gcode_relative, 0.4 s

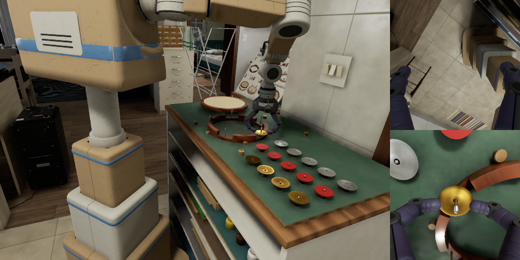R 336 -470 919, 0 0 -100, -26 96 0, 37, tips 0 -27 130, 0 27 130. L 293 340 1244, 0 0 -100, 0 -100 0, 126, tips 0 75 146, 0 -74 147. Base. Camera -533 -633 1290, 81 43 -40, 47 -88 3

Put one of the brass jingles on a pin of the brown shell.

T1 G91 G1 X0.4 Y-0.1 Z-9.3 A0.0 B0.0 C0.0 S22.3
T1 M100 (index) 0.0 1.1 0.6
